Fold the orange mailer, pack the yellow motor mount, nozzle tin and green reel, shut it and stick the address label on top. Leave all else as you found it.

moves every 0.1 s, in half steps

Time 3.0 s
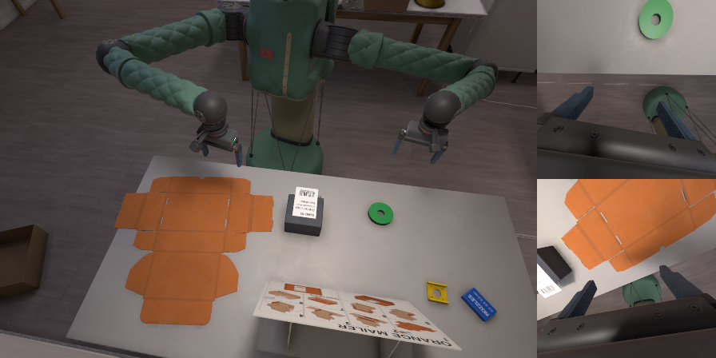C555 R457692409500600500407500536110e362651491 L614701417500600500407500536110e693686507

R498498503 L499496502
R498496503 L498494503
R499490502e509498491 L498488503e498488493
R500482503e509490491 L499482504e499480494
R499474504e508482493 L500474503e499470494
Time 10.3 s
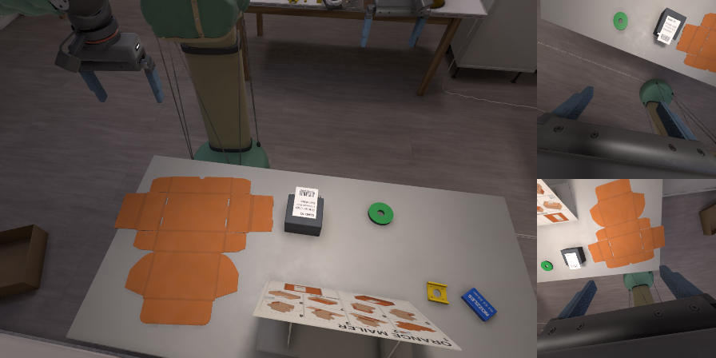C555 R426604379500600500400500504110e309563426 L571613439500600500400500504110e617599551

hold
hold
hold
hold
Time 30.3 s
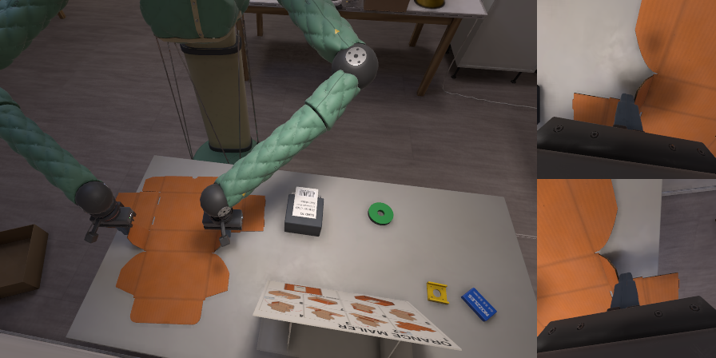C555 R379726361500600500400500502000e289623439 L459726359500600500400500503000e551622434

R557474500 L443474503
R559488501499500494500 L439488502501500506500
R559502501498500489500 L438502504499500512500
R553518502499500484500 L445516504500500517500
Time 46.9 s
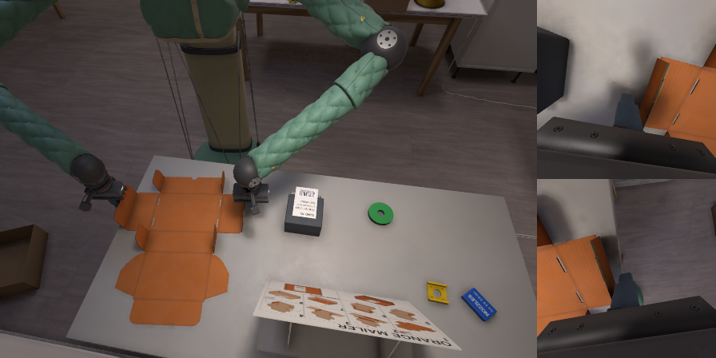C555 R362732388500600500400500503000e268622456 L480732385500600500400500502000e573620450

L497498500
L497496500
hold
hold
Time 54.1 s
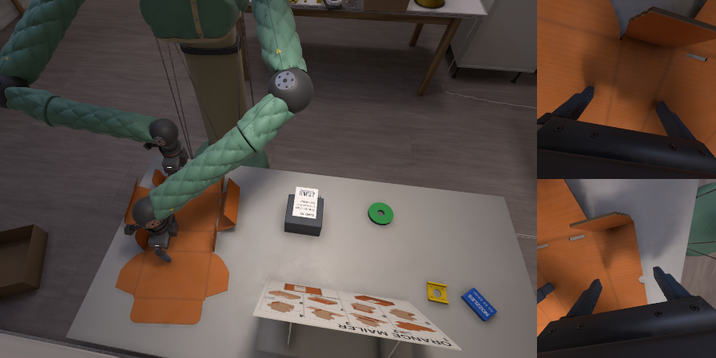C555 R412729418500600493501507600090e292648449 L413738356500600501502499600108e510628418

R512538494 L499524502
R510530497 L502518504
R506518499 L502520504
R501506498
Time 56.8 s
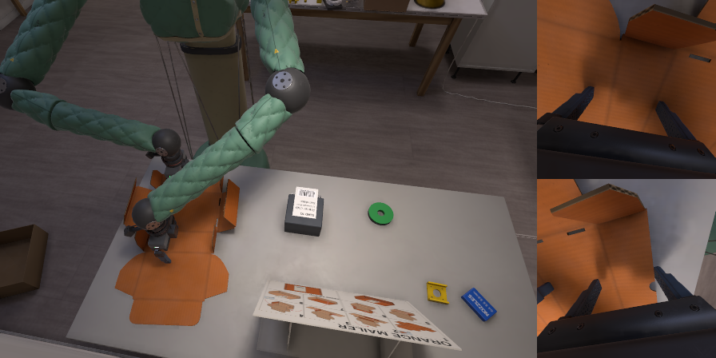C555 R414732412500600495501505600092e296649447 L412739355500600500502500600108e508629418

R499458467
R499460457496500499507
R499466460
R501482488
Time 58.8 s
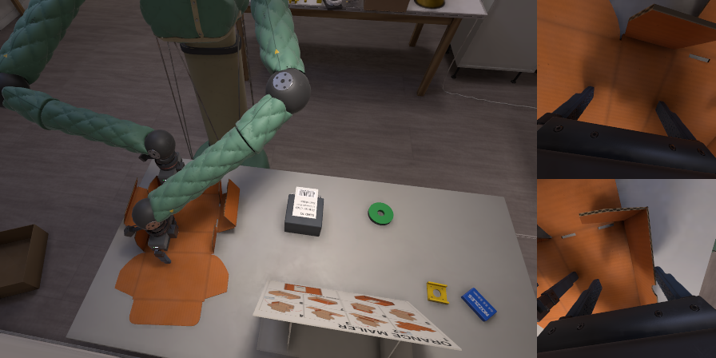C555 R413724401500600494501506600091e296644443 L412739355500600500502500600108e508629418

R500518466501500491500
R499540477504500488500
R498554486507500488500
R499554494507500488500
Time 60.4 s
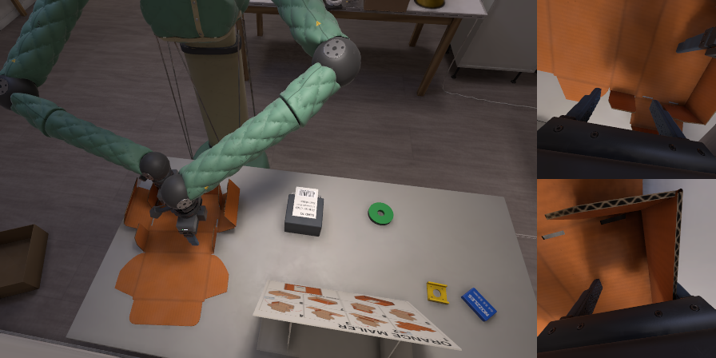C555 R413738396512599498502501600089e296651447 L441714358500600500502500600085e538612424

L556500501
L532500501
L510500500
hold
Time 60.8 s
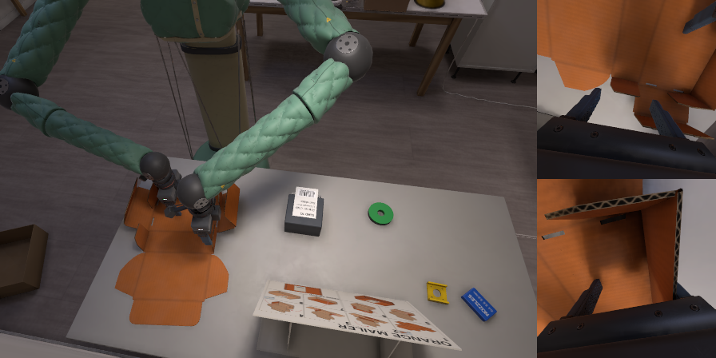C555 R413738396512599498502501600089e296651447 L449715358500600500502500600085e544612427

hold
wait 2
L500498500
L501500498
hold
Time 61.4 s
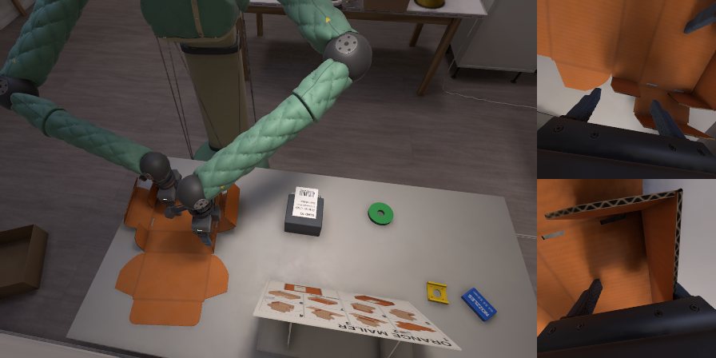C555 R413738396512599498502501600089e296651447 L449715358500600500502500600085e544612427

hold
hold
L500522497
L501546496
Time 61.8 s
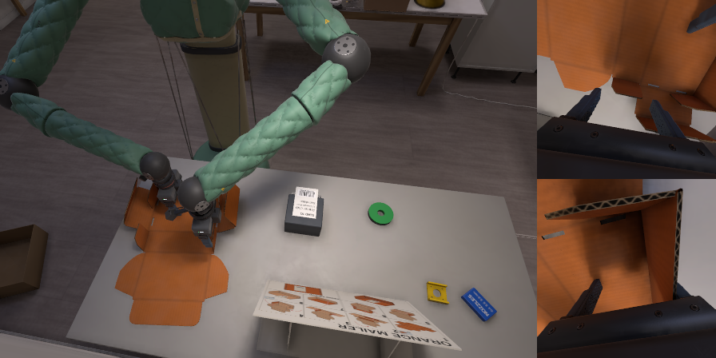C555 R413738396512599498502501600089e296651447 L449718357500600500502500600085e543613426

L500560500500502500500
L499554502e475534497
L499548504e478526496
L499540504
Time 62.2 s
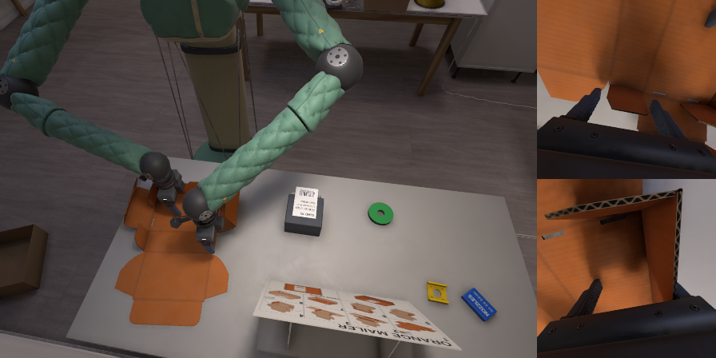C555 R413738396512599498502501600089e296651447 L449730357500600500503500600085e540619426

L502524511
L500508517
L501492518
L501484518
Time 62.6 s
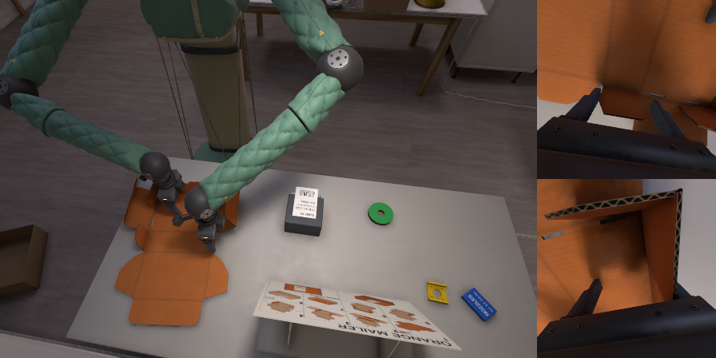C555 R413738396512599498502501600089e296651447 L449731360500600500503500600086e541620427

L501478518
L501478523
L500476527
L500474534
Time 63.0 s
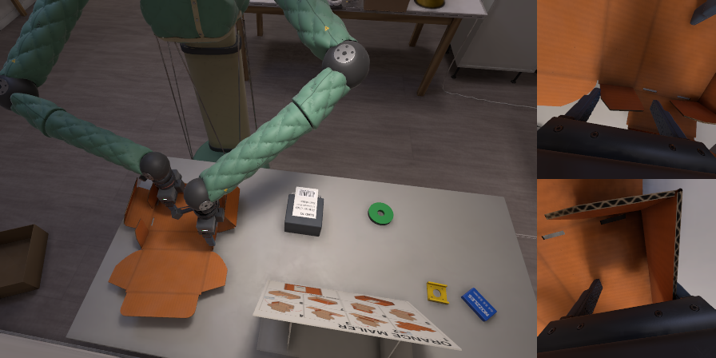C555 R413738395512599498502501600089e296651447 L449726363500600498503502600087e544618428

L501476543
L502482548e511494505
L501488553e511494505
L503492554e512498507
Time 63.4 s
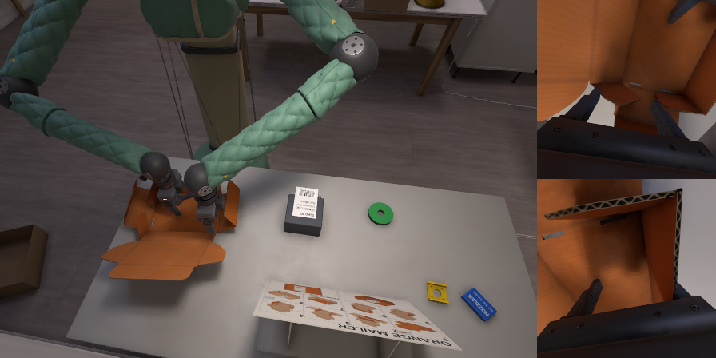C555 R413738396512599498502501600089e297651447 L450721371500600498503502600087e549614430

L503500557e510506507
L502506556e510506507
L502512551
L501514546
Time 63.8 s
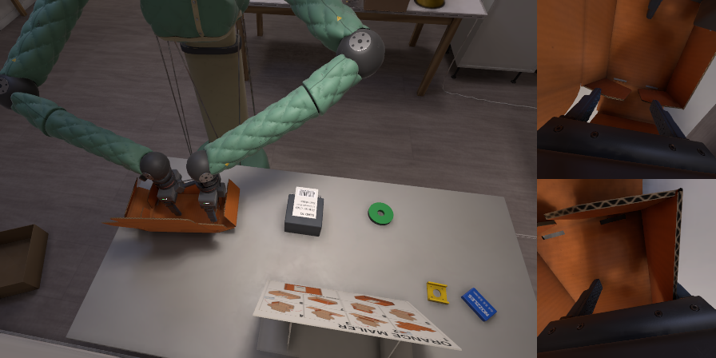C555 R413738396512599498502501600089e297651447 L450720381500600498503502600086e553613432

L502514538
L499514532
L499514522
L499516514
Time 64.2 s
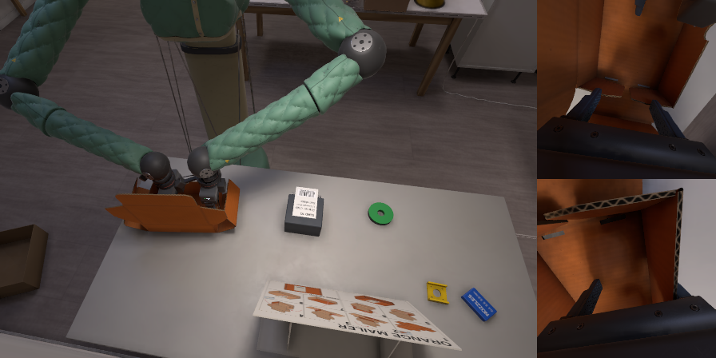C555 R413739396512599498502502600089e297651447 L450721385500600499503501600084e554614433

hold
hold
R498514506
R492504514
R475496544
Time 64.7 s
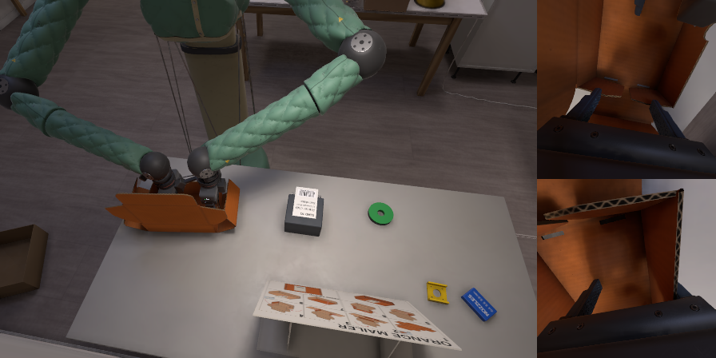C555 R413738396512599499502501600091e296651448 L450721385500600500503500600085e554614433

R457488575
R460474572
R473456544504496498500
R480436527498490496500e469466505
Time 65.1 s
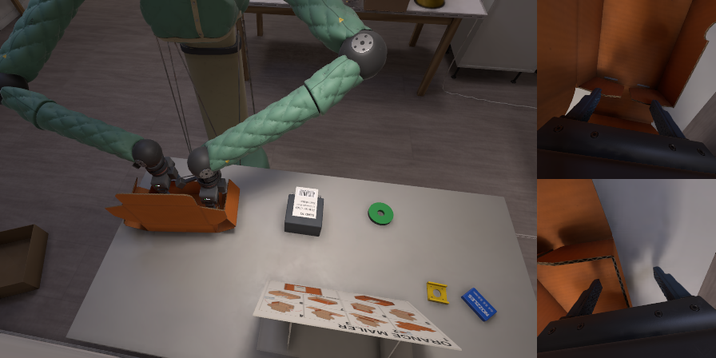C555 R406733408513599502500498600090e286649453 L450721385500600500503500600085e555614434

R479420519494486495500
R480410510488480493500
R476410500484474491460
R466424492483470490460
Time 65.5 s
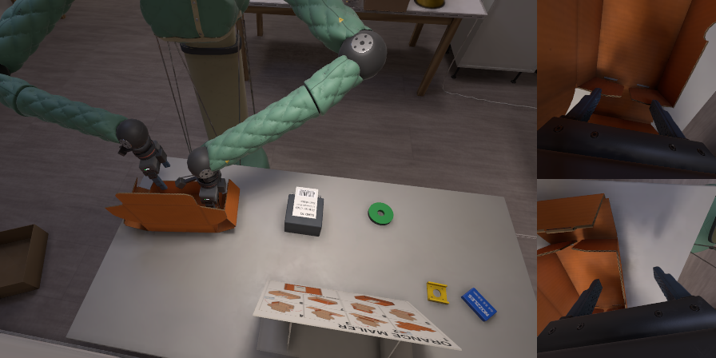C555 R402716410518598496487507599090e276639456 L450721385500600500503500600085e555614433

R457444488483468490460
R447468488483468490460
R437482488483468490480
R434490489481468489500
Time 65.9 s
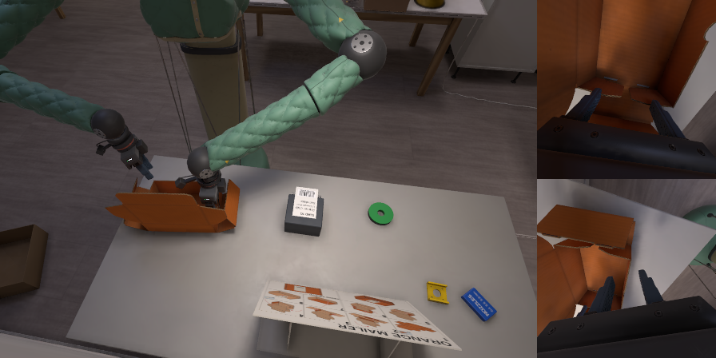C555 R390708407527596488465521591042e263631465 L450721385500600500503500600085e555614433

R438494487481470489500e453476547
R441498482480470490500e459476542
R452500477481470491500
R459502475483468490500
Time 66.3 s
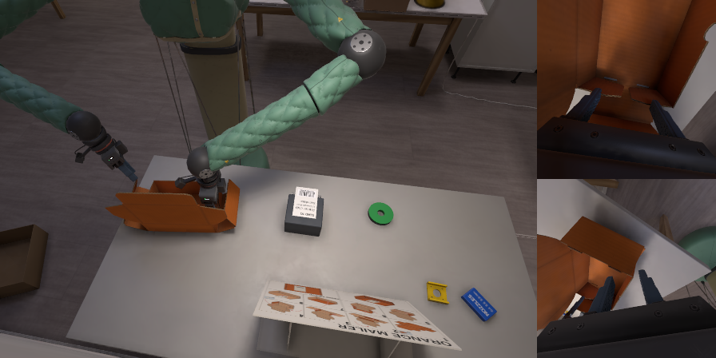C555 R378708403537591482448536578042e253626476 L450721385500600500503500600085e555614433

R466504472481468489500
R466504472481470489500
R467506474480470490500
R466506472481468491500
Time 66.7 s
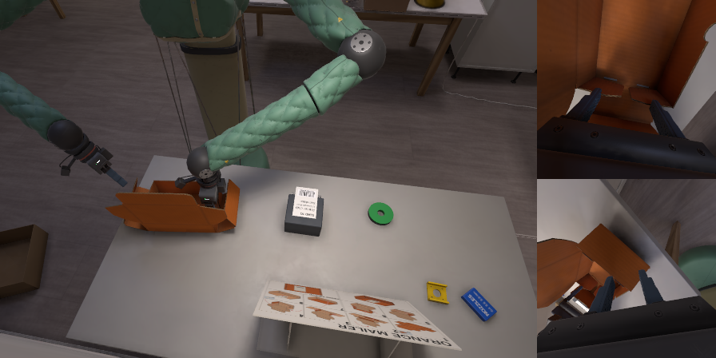C555 R370709397548585480436550558042e248624482 L449721385500600500503500600085e555614433

R470506473483468490500
R472508470481470489500
R477514471481470489500
R488522466480468490500
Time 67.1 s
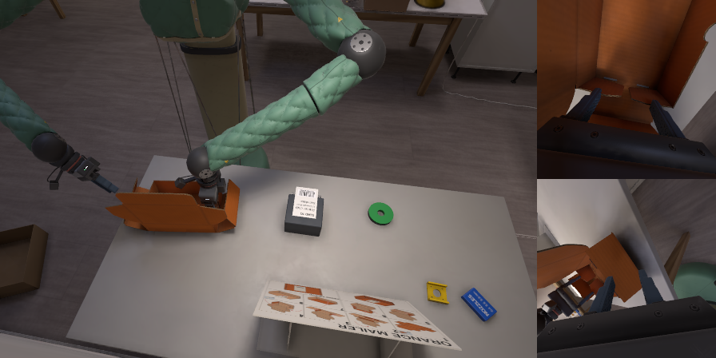C555 R364712390559578482430561536042e247625485 L449721385500600500503500600085e555614433

R497530463480468490500
R505536459481468491500
R509538460481472491500
R512532467486476492500e537546473
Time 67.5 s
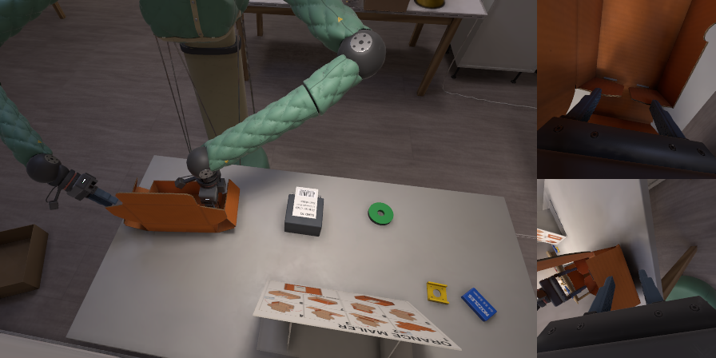C555 R364719382568572486429570511042e252634482 L449721385500600500503500600085e555614433

R508524476489482495500
R505510486492490497500
hold
hold
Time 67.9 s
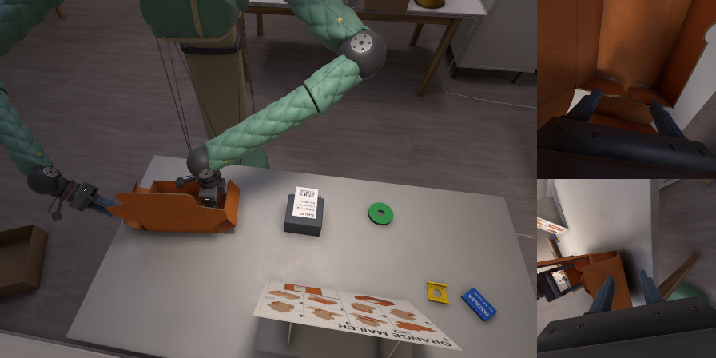C555 R365723378572569488431572501042e255638480 L449721385500600500503500600085e555614433

hold
R502498501
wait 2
R504498501
hold
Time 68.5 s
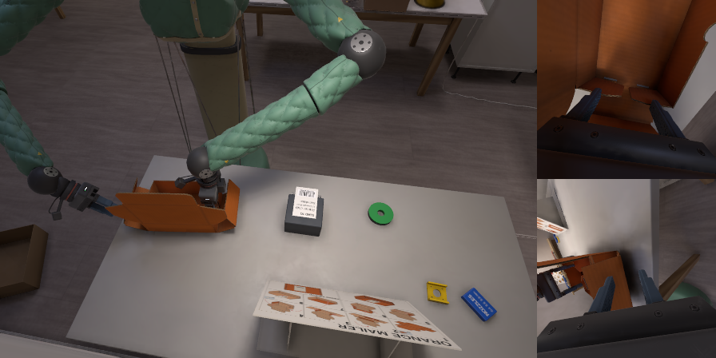C555 R365723378572569488431572501042e255639480 L449721385500600500503500600085e555614433

hold
hold
R522516507 L502518507
R545532510500502503500 L502520507
R563522509 L504522508
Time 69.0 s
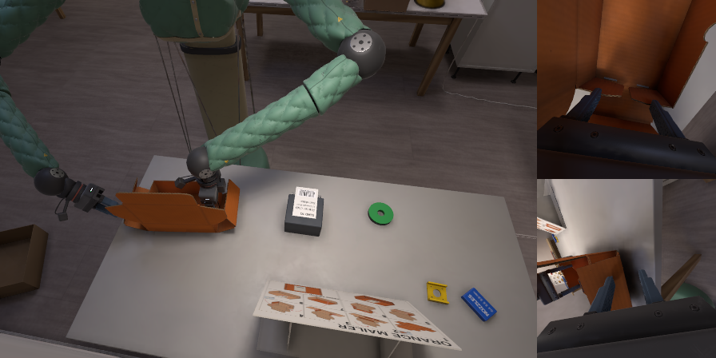C555 R370727379571569488430572501043e258641478 L449721385500600500503500600084e555614433

R565496503 L505524506
R570478499498502503500 L505526506
R572472500499504509500e531482448 L502528507
R567480500497504515500e531474444 L502528507
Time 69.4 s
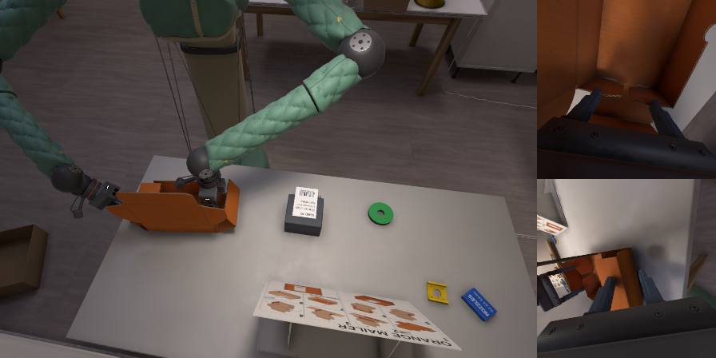C555 R382723379569571486429570502043e262639471 L449721385500600500503500600084e554614433

R556486498493504520500e530472445
R543494499491506526500
R536500502490508530497
R524502500490508527509
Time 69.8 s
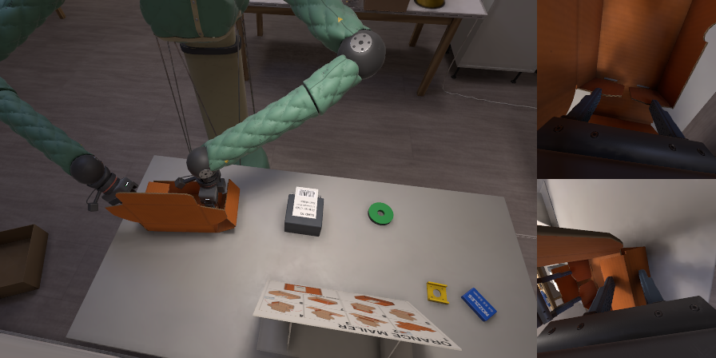C555 R392722379555581479418557502043e267633461 L449721385500600500503500600084e554614433

R510504500491506523500
R506504502493506520500
R506506502493506520500
R505508504493504520500
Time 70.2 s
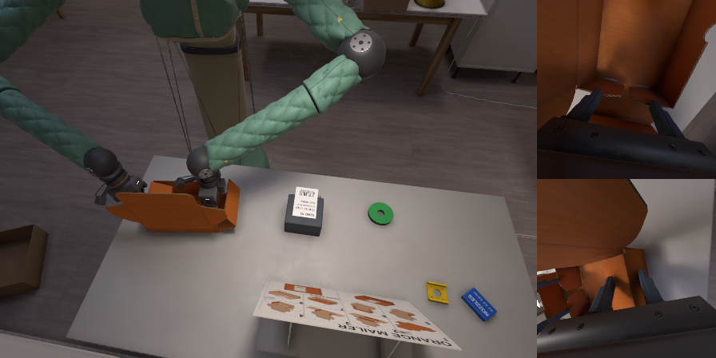C555 R393723378541587471410543503042e271632458 L449721385500600500503500600084e554614433

R505510504493502520500
R503510502494502518500
R504510501493504517500
R504510501491504519500
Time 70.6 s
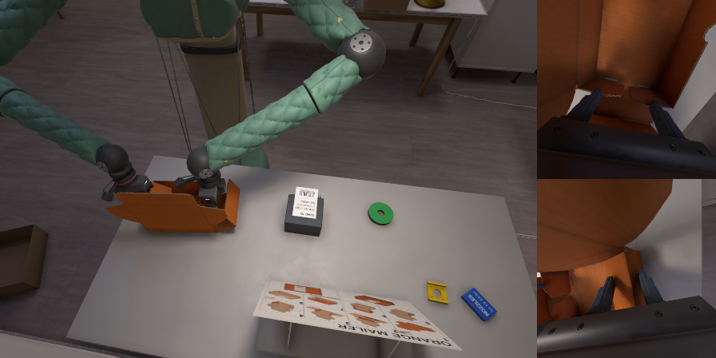C555 R394725378528590466405530503042e274633455 L449721385500600500503500600084e554614433

R503510502493502520500
R503510502493502520500e530502475
R503512502493502520500
R503510502491500519500
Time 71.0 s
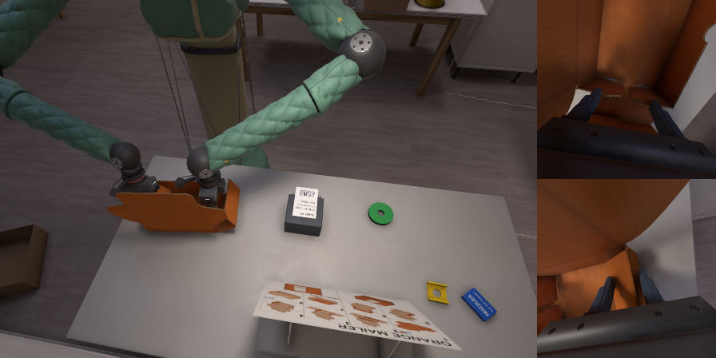C555 R394727378513590459401516503042e279633451 L449721385500600500503500600084e554614433

R503512502493500517500
R503512502494502518500
R500512503494502518490
R495516504495500514490
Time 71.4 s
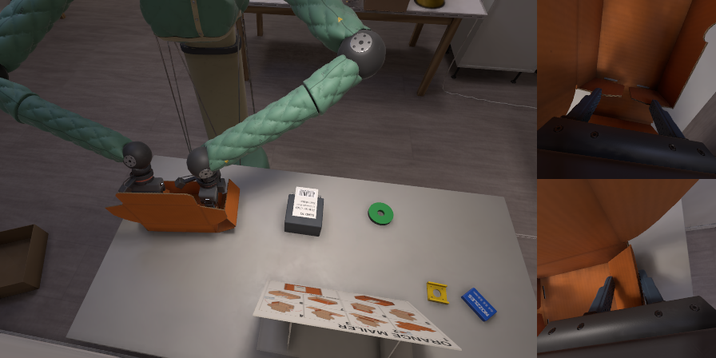C555 R394729378501589454400503503042e284635447 L449721385500600500503500600084e554614433

R488518503497498508490
R485516504500498503490
R482518504502500501490
R483516503502502501477
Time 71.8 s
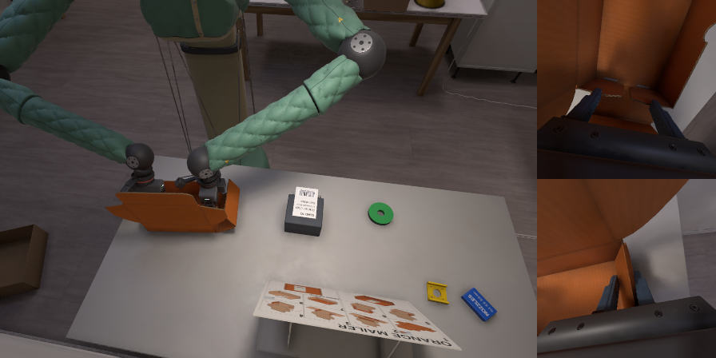C555 R392731378498588453400500503025e284635448 L449721385500600500503500600084e554614433

R488514503
R495514504
R498514503
R499516504502500501500
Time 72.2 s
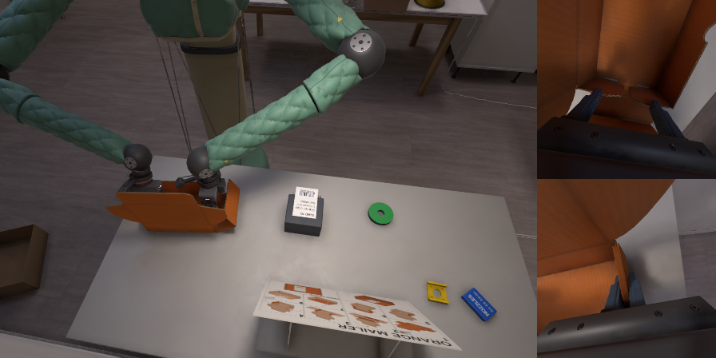C555 R390732378498588453400500503010e283636448 L449721385500600500503500600083e554614433

R500516503
hold
hold
R500516503
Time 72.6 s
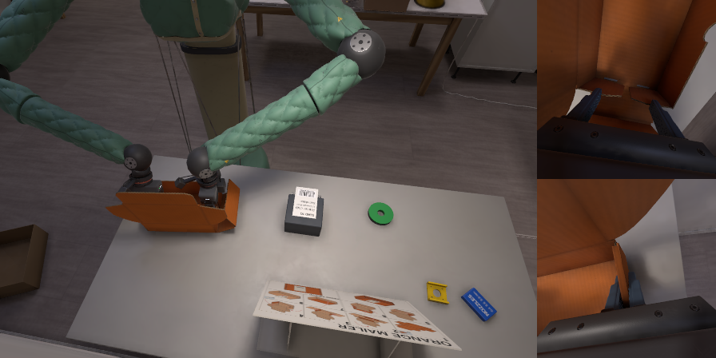C555 R390732378498588452400500503009e283636449 L449721385500600500503500600083e554614433

R500520503
R500526503
R500530503
R500532503
